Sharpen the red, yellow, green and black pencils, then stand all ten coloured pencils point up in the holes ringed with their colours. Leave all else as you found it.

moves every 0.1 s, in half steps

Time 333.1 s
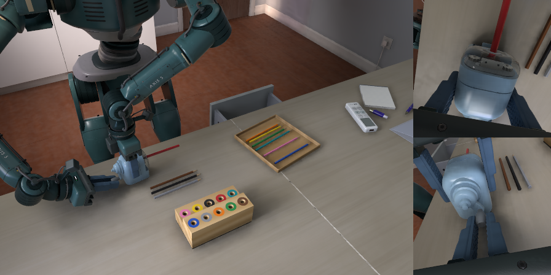C541 R438682417575542550555500417013e347620429 L445680428500600501555501416061e503589461

hold
R500502500
R498502504
R486502523
R474496543
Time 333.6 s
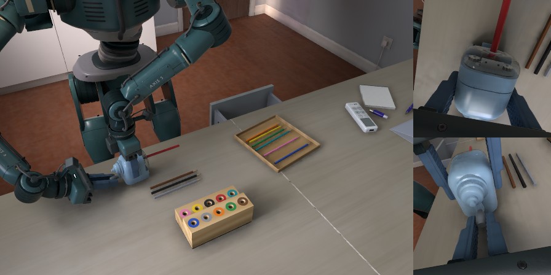C541 R436683420575543550555500417013e345620430 L445680428500600500555501416061e503589461

R472468544
R479442530
R497428503
R514430477
R529458457e522486477
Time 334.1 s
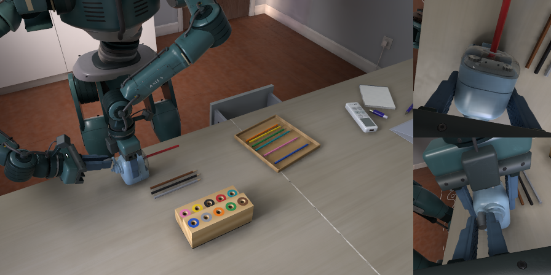C541 R435668422575543550555500417013e336612431 L445680428500600500555500417061e503589461

R535490449
R532530452
R520564468
R501578499
R485574525
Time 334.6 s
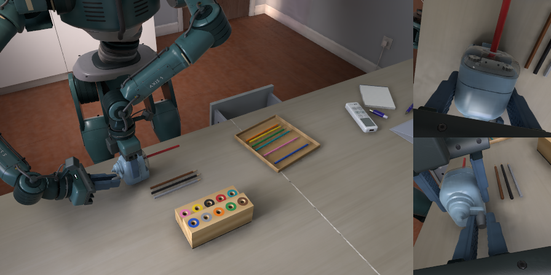C541 R440680415576542550555500417013e348618428 L445680428500600500555500417061e503589461

R471546545
R465512554
R468470548
R479438530
R499426501e473458495
